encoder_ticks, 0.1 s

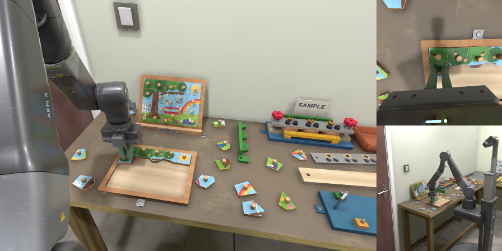R joints -20 43 101 0 35 16, 487 84 831, 0 0 -100, 8 -100 0, 11. Torso joints 449. Base. Camera 27 -186 1331, 79 12 -60, 16 -99 2
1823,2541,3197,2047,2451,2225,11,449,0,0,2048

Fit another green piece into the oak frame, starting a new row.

1823,2541,3197,2047,2451,2225,23,449,0,0,2048
